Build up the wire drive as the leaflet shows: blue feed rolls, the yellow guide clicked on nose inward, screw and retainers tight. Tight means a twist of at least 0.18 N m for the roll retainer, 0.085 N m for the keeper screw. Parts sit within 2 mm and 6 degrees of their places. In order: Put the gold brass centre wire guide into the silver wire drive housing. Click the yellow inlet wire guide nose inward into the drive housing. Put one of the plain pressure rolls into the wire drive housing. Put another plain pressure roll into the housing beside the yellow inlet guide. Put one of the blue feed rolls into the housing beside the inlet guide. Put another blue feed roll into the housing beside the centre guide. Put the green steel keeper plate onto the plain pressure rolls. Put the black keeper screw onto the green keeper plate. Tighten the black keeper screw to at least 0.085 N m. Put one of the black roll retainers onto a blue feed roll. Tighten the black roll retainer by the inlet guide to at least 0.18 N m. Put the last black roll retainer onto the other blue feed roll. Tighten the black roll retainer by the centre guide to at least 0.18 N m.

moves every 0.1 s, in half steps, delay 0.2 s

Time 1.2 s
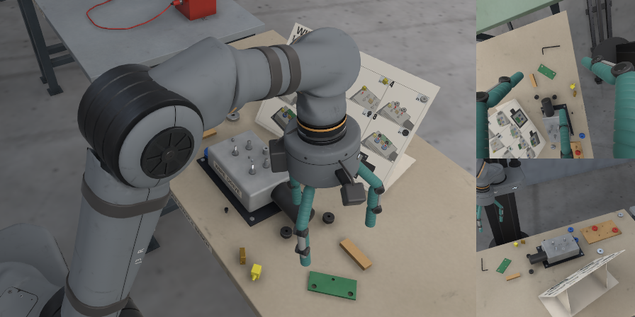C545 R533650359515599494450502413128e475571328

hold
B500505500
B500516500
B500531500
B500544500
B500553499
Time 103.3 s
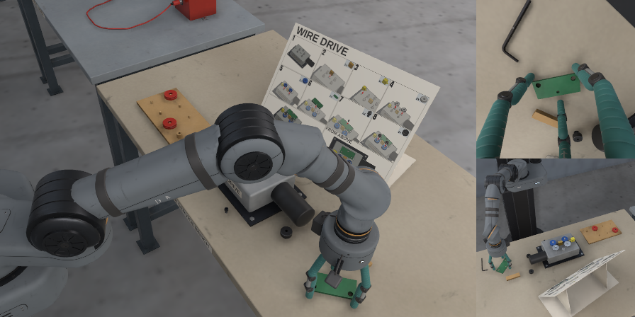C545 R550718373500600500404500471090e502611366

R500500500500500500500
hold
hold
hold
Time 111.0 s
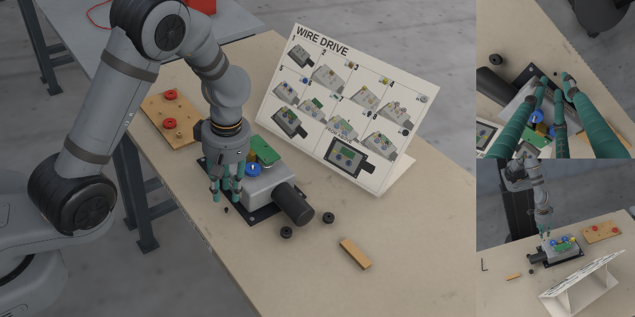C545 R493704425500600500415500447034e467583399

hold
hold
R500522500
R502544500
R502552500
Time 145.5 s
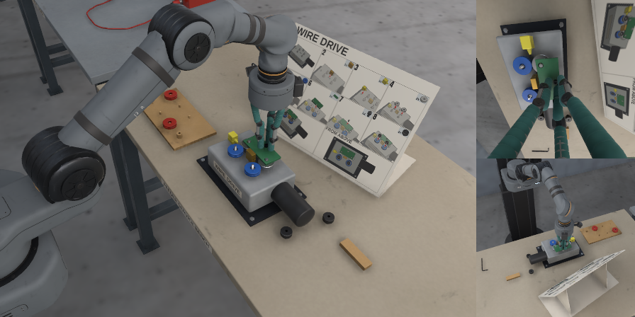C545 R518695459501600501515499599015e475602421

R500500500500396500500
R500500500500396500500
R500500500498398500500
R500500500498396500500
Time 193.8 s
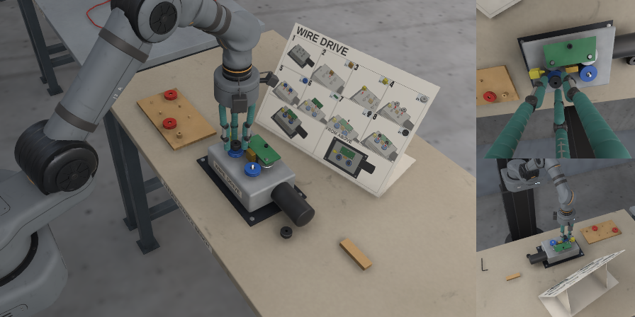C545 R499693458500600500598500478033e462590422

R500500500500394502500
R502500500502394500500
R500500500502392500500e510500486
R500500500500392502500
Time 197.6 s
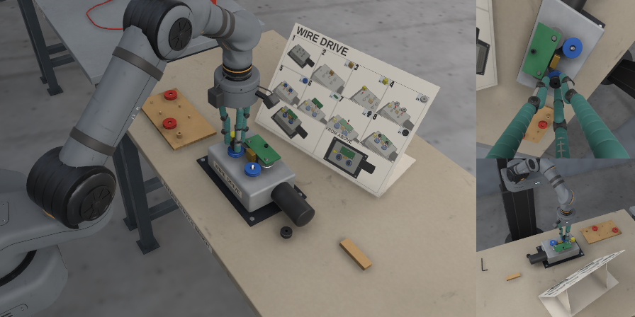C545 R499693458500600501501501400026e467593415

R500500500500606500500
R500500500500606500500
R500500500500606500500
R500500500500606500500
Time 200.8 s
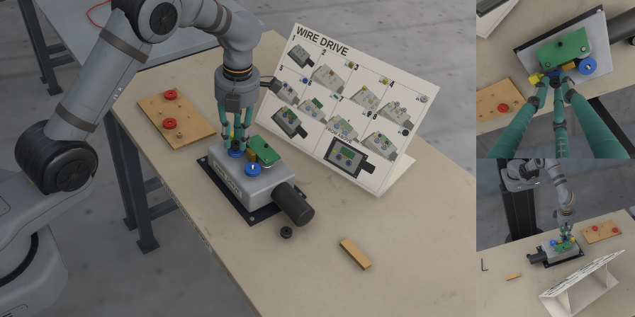C545 R499693458500600500578501437028e462590423

R500500500500476500500
R500500500500430500500
R500500498500400500500
R500500500500392500500
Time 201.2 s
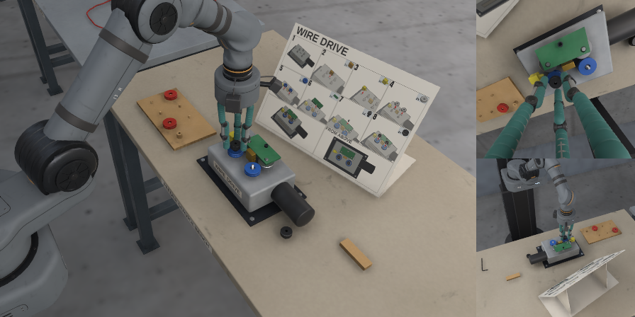C545 R499693458500600500586500448033e462590422

R500500500500390500500
R500500500502390500500
R500500500502390502500
R500500500500392502500
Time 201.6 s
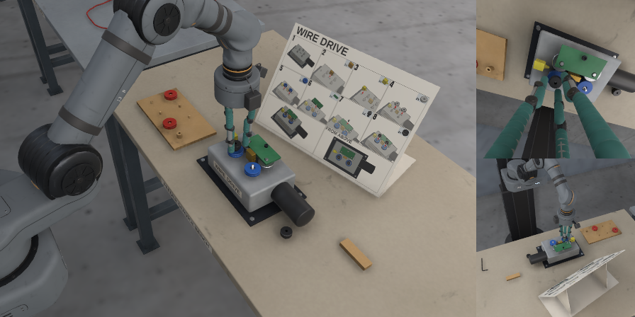C545 R499693458500600500596500528033e463590421

R500500500500392500500
R500500500502390500500
R500500500502416500500
R500500500500460500500
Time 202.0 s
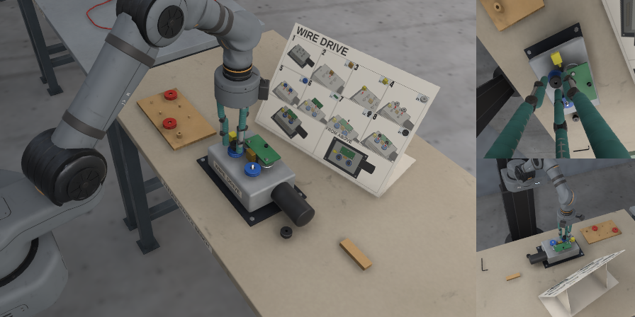C545 R499693458500600500545500589033e464591420

hold
hold
hold
R506468490500498500504
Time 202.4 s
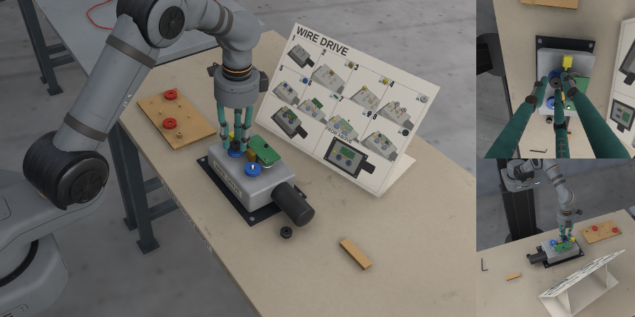C545 R499693458500600500518500598033e464591420

R514444478500494500500
R529460448500484500500
R543494421500476502500
R553512407500474502500
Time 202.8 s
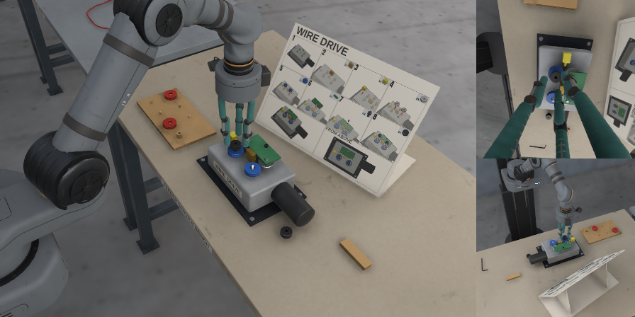C545 R501686455501600500514499599037e464587414

R553514409500474500500
R549514409500472500500
R547516411500472500500
R549520409500474500500
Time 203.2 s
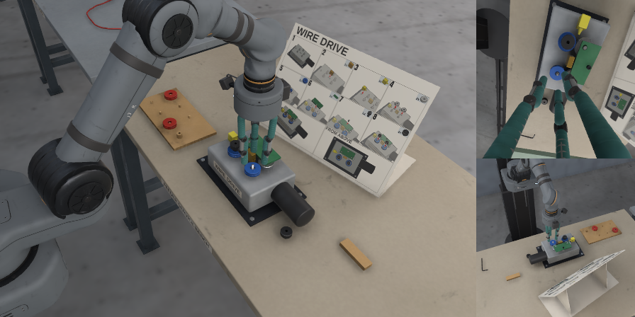C545 R511688438500600500497500600037e470586405

R549522411498474500500
R543522421498476500500
R535524436500480500500
R523528458500484500500
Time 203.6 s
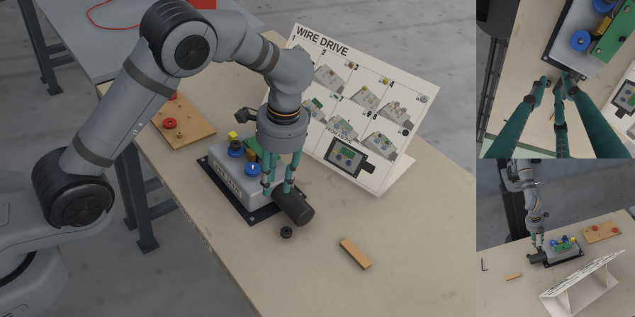C545 R523692416500600500473500596037e480588391

R514530476500488500500
R506522492
R502510498
R500502500
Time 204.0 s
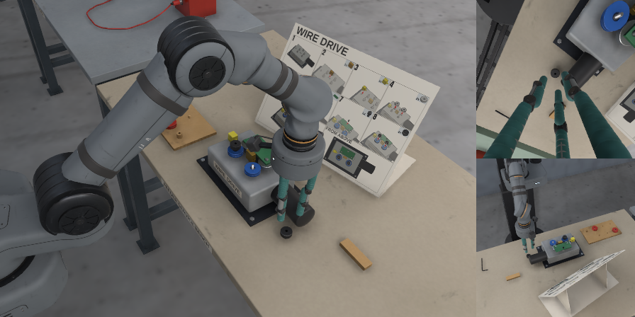C545 R528698408499600500463499593037e484592388

hold
hold
hold
R500526500
R502554500
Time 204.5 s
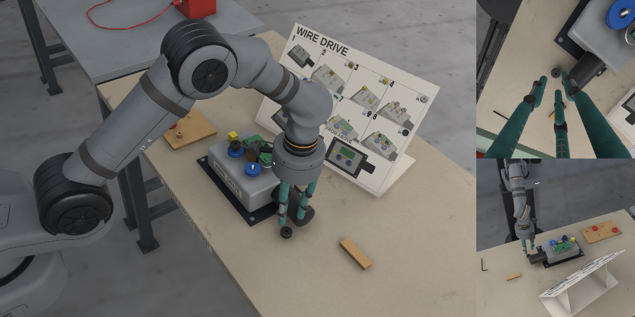C545 R528699408499600500463499593037e484592388

R502564500
R502556502500500498500
R500542500
R500528500
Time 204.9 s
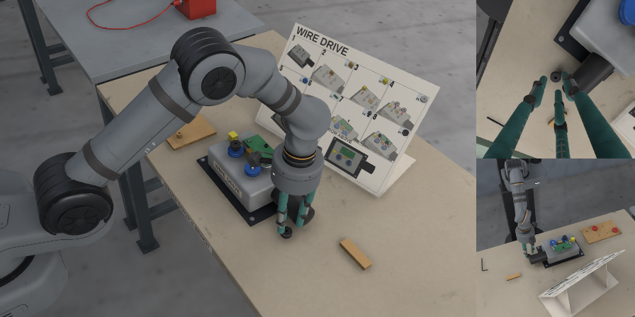C545 R529710408499600500463500593037e489598390

R500514500
hold
hold
R500498500500500500479
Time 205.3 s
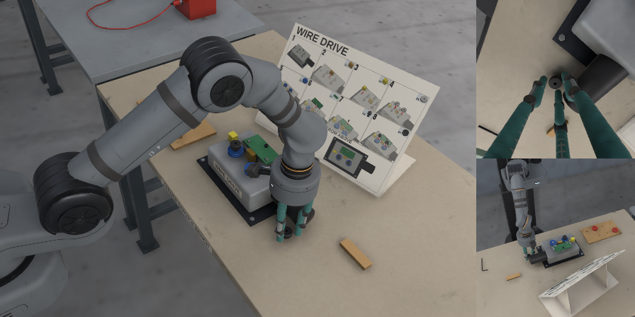C545 R529715408500600500463500593037e490600391

hold
hold
hold
hold
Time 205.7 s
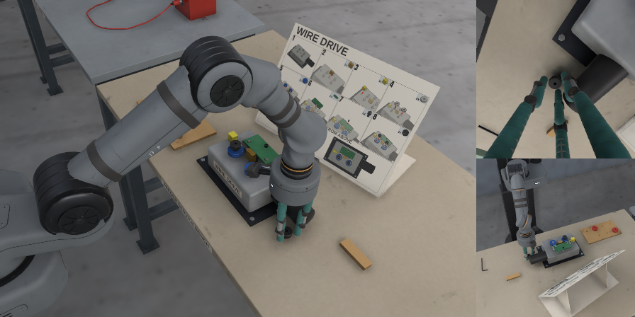C545 R528715408500600500463500593032e490600391

hold
hold
hold
R500468500500498500500
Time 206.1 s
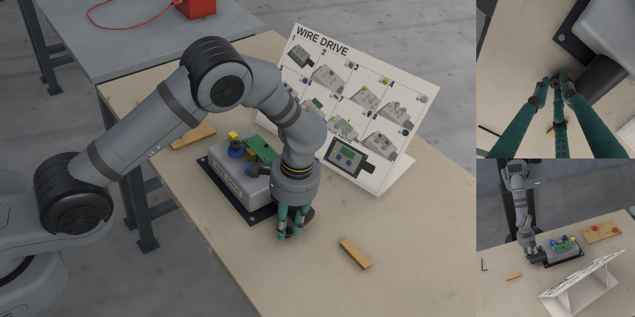C545 R529715408500600500463500593026e490600391

R498436504500494500500
R488426516500484500500
R480434532500472502500
R475446550498466502500e470478514
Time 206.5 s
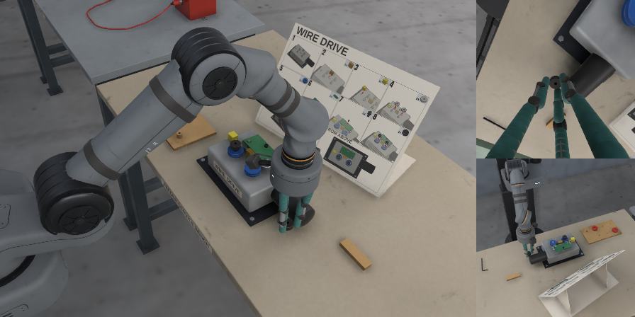C545 R528704409501600501458500591026e485594390

R471456558498466502500
R469462562500466500500
R467466564502466500500
R465470566502466500500
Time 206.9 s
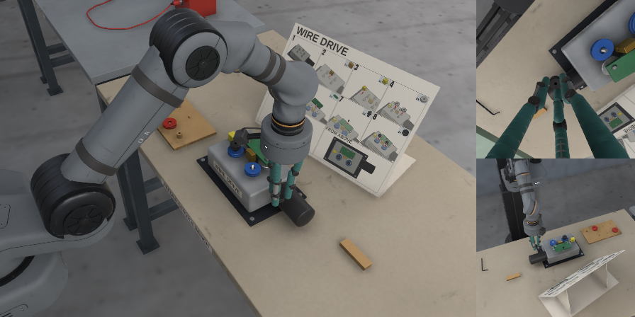C545 R521694421500600500436500577026e479589394

R465472566500466502500
R467472564500466502500
R471476558500470500500
R477492544500476500500
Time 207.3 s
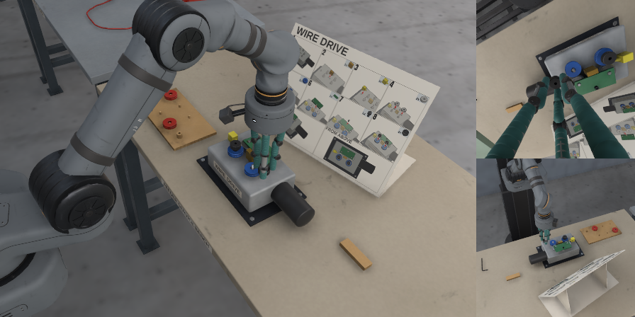C545 R513687435500600500418500558026e473587401

R484506530500482502500
R492510514
R498506504502498500500
hold
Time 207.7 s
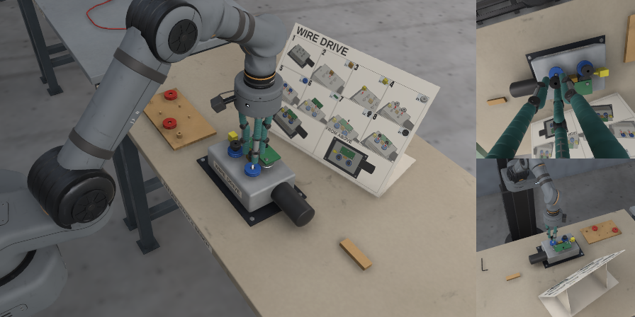C545 R510687442499600500411499546026e471588405

R500500500
hold
hold
R500508498
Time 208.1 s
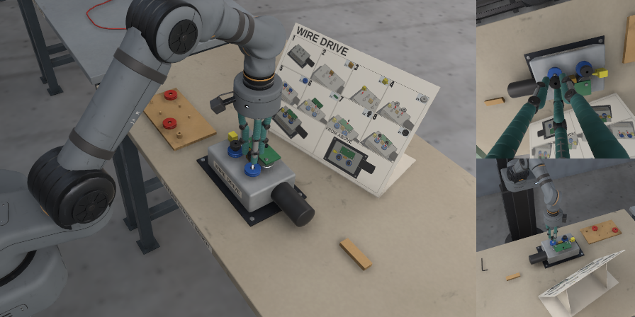C545 R509687443499600501411499546026e471588405

R500516496498500498500
R500514498
hold
R500502500
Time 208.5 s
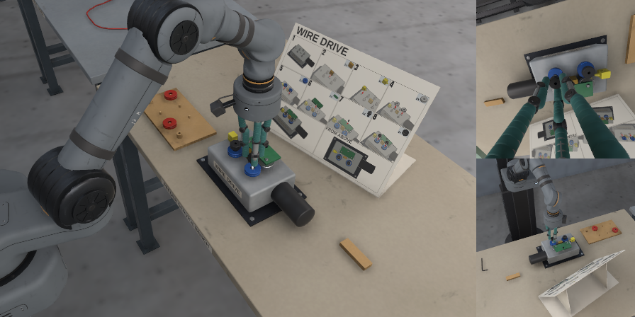C545 R509690442500600500411500546026e471589406

hold
R500500500
hold
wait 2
R500502502
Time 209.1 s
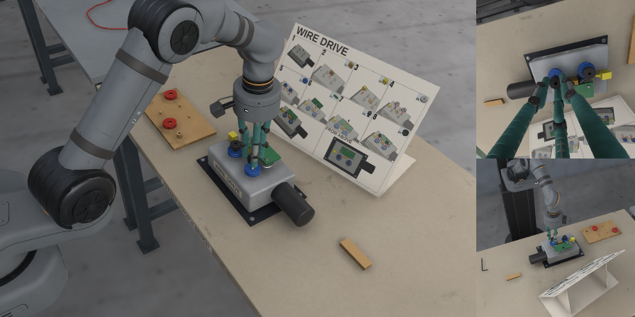C545 R509690442500600500411500546026e471589406

R500506502
R500510500
R498512500
R498512500
R500510500
